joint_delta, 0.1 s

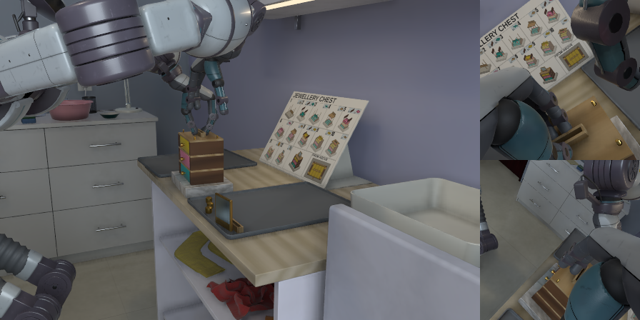R joints 138 48 -87 105 134 -81 -61, 615 -98 270, 0 0 -100, -49 87 0, 117, tips 21 -10 153, 33 127 154, 9 128 155. L joints 140 44 -95 136 64 -94 103, 603 76 182, 1 -2 -100, -98 -20 -1, 11, tips 22 -43 153, 34 -74 155, 9 -74 154. Torso joints 290. Base. Camera 529 -1208 388, 15 96 -23, 99 -15 0

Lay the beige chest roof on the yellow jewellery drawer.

R486489500489504475449481t500512500i500490500m500490500 L498499499499498501500501t500501500i500499500m500499500 T502 B500500500
